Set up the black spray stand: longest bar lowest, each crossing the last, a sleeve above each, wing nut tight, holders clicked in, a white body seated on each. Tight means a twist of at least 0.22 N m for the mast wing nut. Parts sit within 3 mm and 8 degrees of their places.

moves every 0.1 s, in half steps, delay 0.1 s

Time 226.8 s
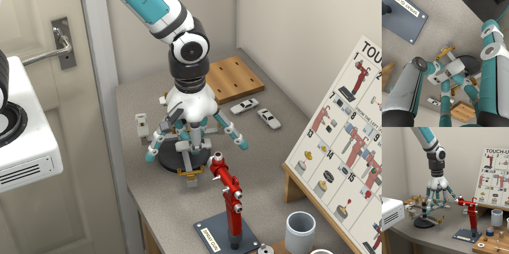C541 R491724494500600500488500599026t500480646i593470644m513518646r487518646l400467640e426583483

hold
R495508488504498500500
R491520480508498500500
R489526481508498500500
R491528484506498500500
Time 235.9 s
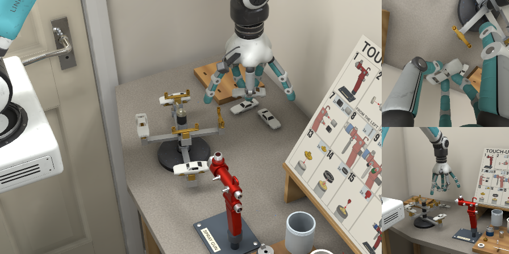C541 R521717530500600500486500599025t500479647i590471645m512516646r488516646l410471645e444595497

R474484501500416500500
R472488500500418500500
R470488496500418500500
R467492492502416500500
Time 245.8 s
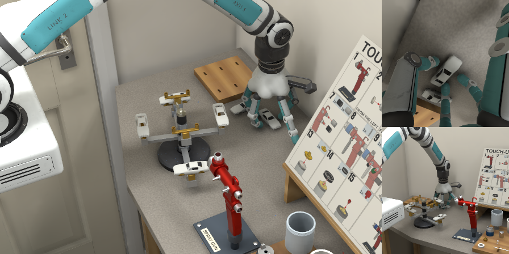C541 R537754547500600500401500486046t500469646i613463629m518526646r481526646l387463629e466626512

Rm498496500r502496500
Rt500504500m497497500r502496500
Rt500504500m497497500r502497500
Rt500504500m497497500r503497500
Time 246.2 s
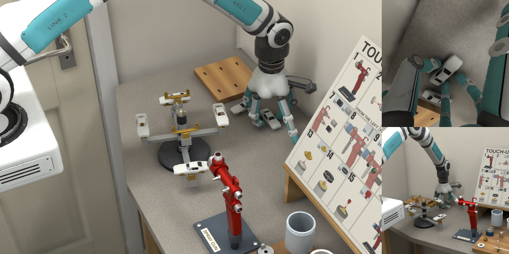C541 R537754547500600500401500486037t500475646i613463629m516522646r484522646l387463629e466626512

Rt500504500m498497500r503497500
Rt500504500m498496500r502497500
Rt500504500m498496500r502496500
Rt500499500m499499500r499500500
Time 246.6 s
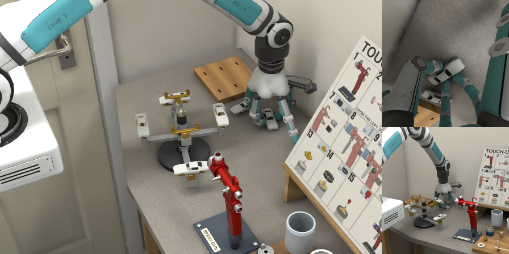C541 R537754547500600500401500486029t500478647i613463629m513518646r486519646l387463629e466626512

Rt500503498m499498499r501498499l501501501
Rt500507496i497501503m497496497r503495497l503501503
Rt500510495i493502506m496494496r505493496l507502506
R498498496i493502506
R498488496i493502505r504494497l506502505
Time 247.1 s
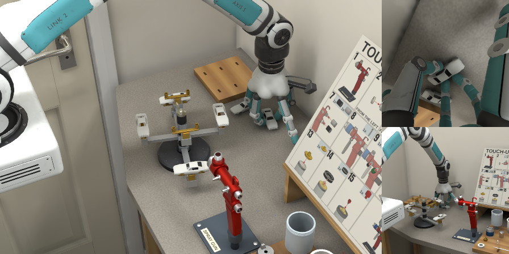C541 R537754547500600500401500486026t500479646i608465633m512517646r488518645l392465633e466626512

R498470498i494502505r502495498l506502505
R500452498i494502504l506502505
R498430496500502500500i494502504l506502504
R496412494500506500500l503501502
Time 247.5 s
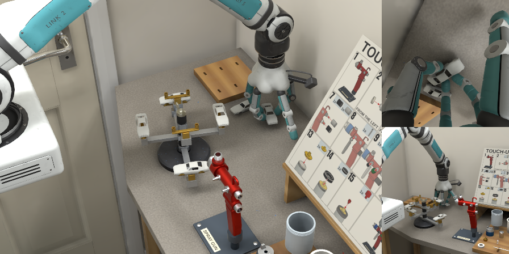C541 R537746547500600500401500486026t500480646i601467639m512518645r488518645l398467639e463620511

R481406483500520500500i495502503m498493497
R454414462500542500500i495502503r502494497l503501502
R435428446500562500500
R424442436500574502500i496501502
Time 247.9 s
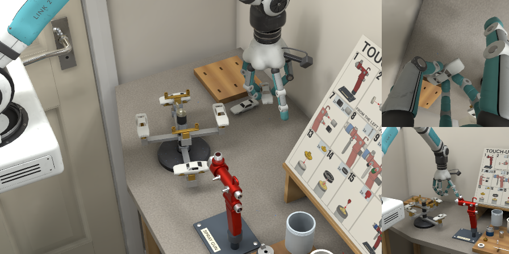C541 R530728542501600500400501509026t500480646i595469643m512517645r488518645l402468641e452603504

R420454434500580502500
R422458436500582502500
R424460436500584502500i498501501m498493497r501494498
R422460436500584502500
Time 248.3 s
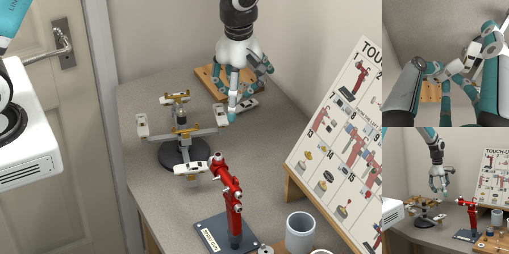C541 R513717528501600501423500564026t500480646i592470644m512517645r488518645l404468642e437590495

R422460436500578502500
R424460436498570502500i498500501m499493497
R433466444498556502500
R443472453500542502500
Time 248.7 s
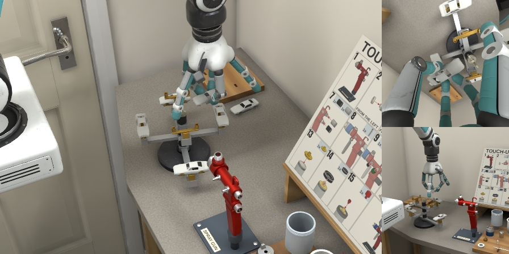C541 R497709515501600500469500595026t500480646i590471645m512517645r488518645l404468642e420581486

R460482466500526502500
R477494479498512502500
R489500491498506502500
R498502496500502500500
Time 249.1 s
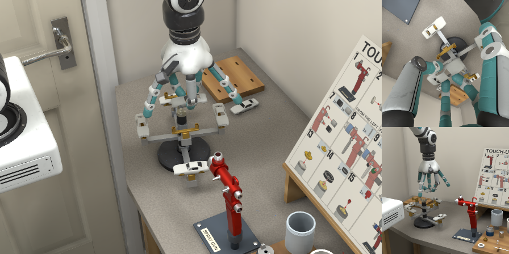C541 R489706509500600500486500599026t500479646i589471645m512517645r488518645l404468642e414579483

R500500498
hold
hold
R493510490500498502500
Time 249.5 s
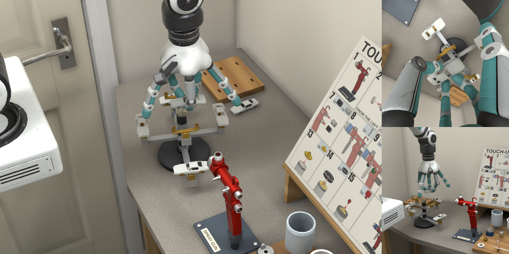C541 R489706509500600500487500599026t500479646i589471645m512517645r488518645l404468642e414579483

R489522483500496502500
R489528481r500493497
R491528484500498500500
R493528490
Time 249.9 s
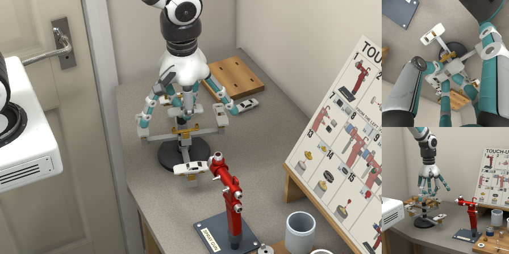C541 R487712506499600500485500599026t500479646i589471645m512517645r488517645l404468642e417580483

R498528494
R500522498
R500516498
R498510498
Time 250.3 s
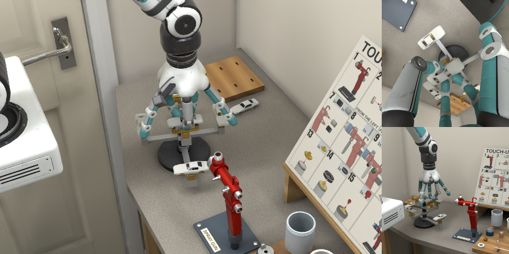C541 R487717505499600500484500599026t500479646i589471645m512517645r488517645l404468642e420581485

R498506498
R498504498
R498504498m500493497r500494498
hold
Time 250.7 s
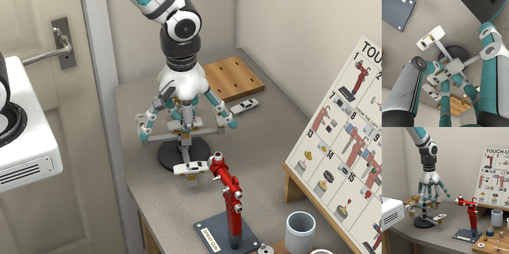C541 R487719506499600500484500599026t500479646i589471645m512517645r488517645l404468642e421581485

hold
hold
R500502498t500505498m500496499r500497499
R500506498t500501500m500500501r500499500
Rt500499500m500501500r500501500
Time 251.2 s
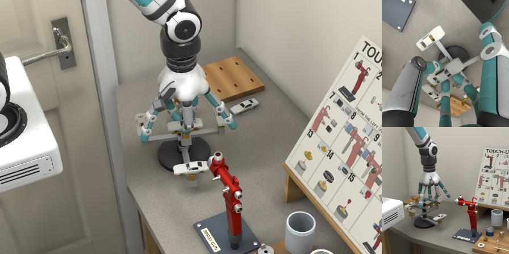C541 R487720506499600500484500599027t500479646i589471645m512517646r488518645l404468642e422582485

Rm501501500r499501500
Rt500499499
R498498498m501501500r498501500
R498490498t500495500i502500499m503504500r496504500l499500499
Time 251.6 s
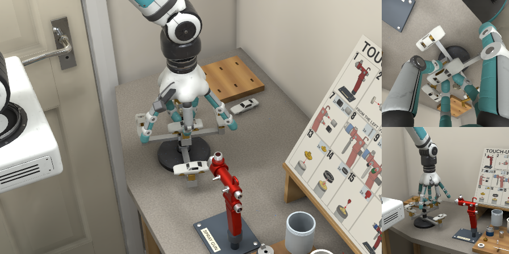C541 R487720506499600500484500599030t500477646i589471645m513519646r487519646l404468642e422582485

R498476498t500490500i512496493m506507500r494507500l492497494
R498456496t500488501i516495490m508510501r493510501l488496491
R502440500500502500500t500488501i516495489m508511501r492511501l489497492
R511434513500516502500t500489501i512496491m508511501r492511501l491497493
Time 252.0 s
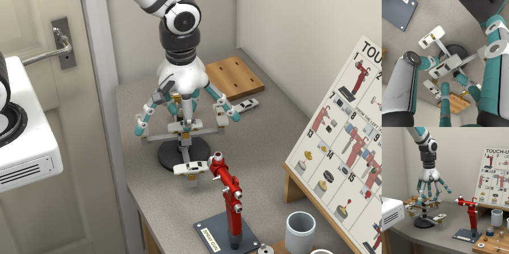C541 R487711506499600500485500599054t500464647i603466637m520528646r479528646l394465635e416580483

R524438529500536502500t500489500i509497493m507510500r493510500l494498495
R539470548498560500500t500491500m506507500r495507500
R547506561498578500500l498500498
R550524563500588500500i501500499
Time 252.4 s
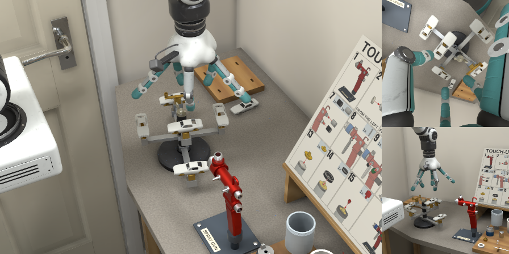C541 R495705516499600499527501596078t500453647i612463630m528538647r472538646l388464630e420581486

R545524558500594498500l499500499
R541522552500596498500m500501500l497499497
R539522550502594498500
R537522548502594498500i502499498l497499497
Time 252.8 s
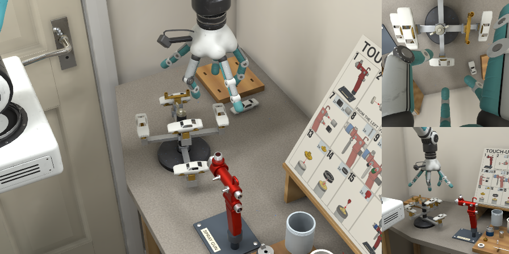C541 R504710528499600499583501555079t500452647i611464631m528539647r472539646l389464631e431586494

R537520548500594498500
R539520548500594498500
R539522548502594498500
R541524550502594498500
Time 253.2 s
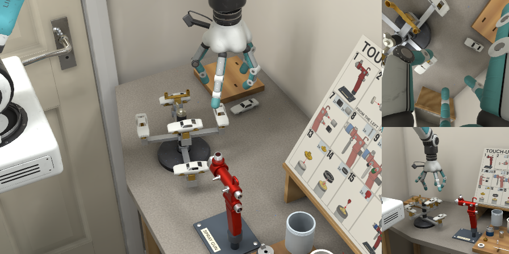C541 R513715539499600499599500487079t500452647i613463629m528539647r472539646l388464630e440593501

R543526554500594498500
R545534558500594500500
R543546558502592498500
R532568540502570498500
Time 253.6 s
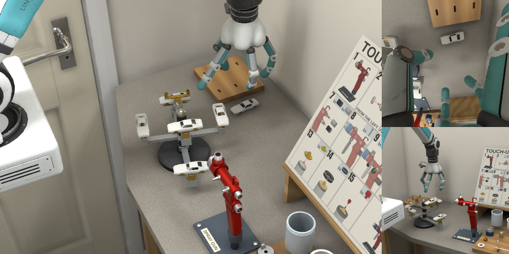C541 R523723552499600499566500425079t500452647i613463629m528539647r472539646l388464630e450604509

R517586521502544498500
R506584506502522498500
R500570500
R500546498i499501501
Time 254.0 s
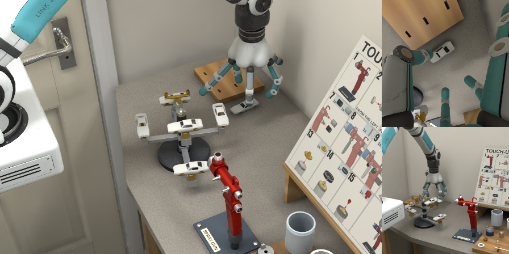C541 R526741556500600500549500413079t500452647i613463629m528539647r472539646l388464630e457615514

R500528496
R498512496i501500499
hold
Ri501500499
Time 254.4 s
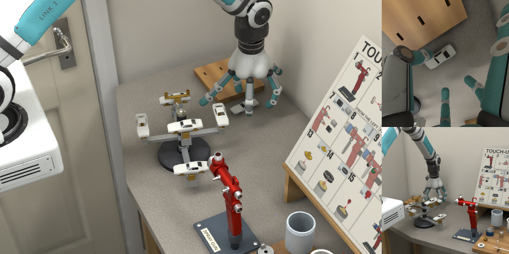C541 R525745555500600500549500413079t500452647i613463629m528539647r472539646l388464630e459617515

R500498498
R500498498
R500490498
R500484498
R500492496
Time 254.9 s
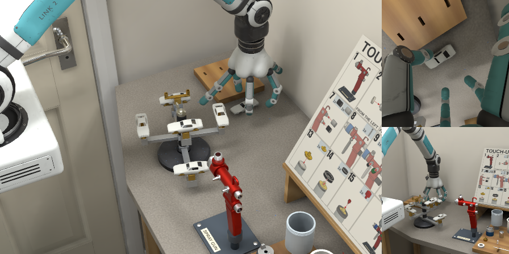C541 R526744556500600500549500413079t500452647i612464630m528539647r472539646l388464630e458616515

R498508496
R498510498500498500500
hold
R500498498
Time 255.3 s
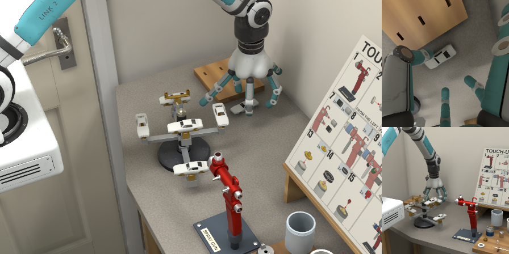C541 R526745556500600500550500413079t500452647i613464629m528539647r472539646l388464630e459617515

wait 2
R500506496
R500516496500502500500
R500526498
R498532498
